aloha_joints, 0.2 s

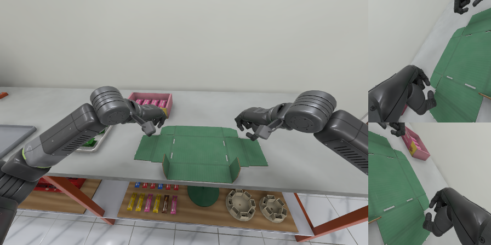R joints 81 51 -55 112 61 -73 21, 572 -185 851, 15 -4 -99, 84 53 11, 5, tips 18 32 106, 18 61 108, 6 43 75, -10 40 67, -22 39 60. L joints 79 43 -53 112 55 -79 24, 573 141 851, 15 5 -99, -84 53 -10, 6, tips 17 -31 106, 18 -60 108, 6 -44 74, -10 -40 66, -21 -39 60. Torso joints 140. Base. Head 4 28. Camera 203 6 1220, 75 6 -66, 7 -100 -2
[1.380, 0.742, -0.919, 1.951, 0.958, -1.374, 0.416, 0.06, 0.017, -0.031, 0.106, 0.018, -0.060, 0.108, 0.006, -0.044, 0.074, -0.010, -0.040, 0.066, -0.021, -0.039, 0.060, 1.412, 0.889, -0.966, 1.958, 1.056, -1.270, 0.369, 0.05, 0.018, 0.032, 0.106, 0.018, 0.061, 0.108, 0.006, 0.043, 0.075, -0.010, 0.040, 0.067, -0.022, 0.039, 0.060, 0.140, 0.000, 0.000, 0.000, 0.069, 0.489]

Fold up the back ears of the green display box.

[1.387, 0.697, -0.927, 1.874, 0.879, -1.426, 0.547, 0.05, 0.017, -0.033, 0.106, 0.018, -0.059, 0.108, 0.006, -0.044, 0.074, -0.010, -0.040, 0.066, -0.021, -0.039, 0.059, 1.422, 0.834, -0.978, 1.881, 0.974, -1.333, 0.511, 0.05, 0.018, 0.034, 0.106, 0.018, 0.060, 0.108, 0.006, 0.044, 0.074, -0.010, 0.040, 0.066, -0.022, 0.039, 0.060, 0.140, 0.000, 0.000, 0.000, 0.068, 0.489]
